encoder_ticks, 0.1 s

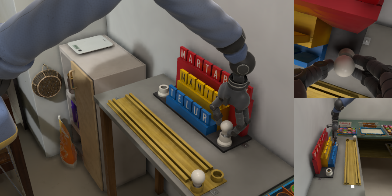R joints -27 134 -11 98 -32 35 -143, 671 -694 86, 6 11 -99, -4 -99 -12, 36, tips 0 -30 177, 15 29 179, -15 28 178. Torso joints 569. Camera -241 -1166 841, 61 57 -54, 68 -73 0
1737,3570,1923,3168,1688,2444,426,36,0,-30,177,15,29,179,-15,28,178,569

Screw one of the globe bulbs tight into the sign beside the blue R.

1753,3547,1938,3180,1659,2410,546,21,0,-27,177,15,27,178,-15,27,178,569
